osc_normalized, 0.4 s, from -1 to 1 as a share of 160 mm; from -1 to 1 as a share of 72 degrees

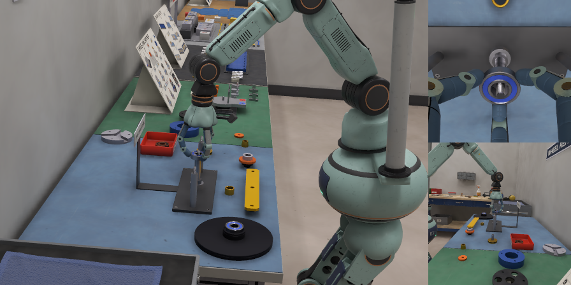R 473 189 981, 1 0 -100, 49 87 1, 40, tips 0 -28 146, 25 14 145, -25 14 146. Base. Camera 353 1841 1648, 4 -93 -36, -100 -7 6

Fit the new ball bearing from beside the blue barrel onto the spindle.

[0.002, 0.002, -0.064, 0.000, 0.000, 0.000, 0.64, 0.000, 0.000, 0.000, 0.006, -0.002, 0.002, -0.001, -0.006, -0.001, 0.000, 0.000, 0.000]
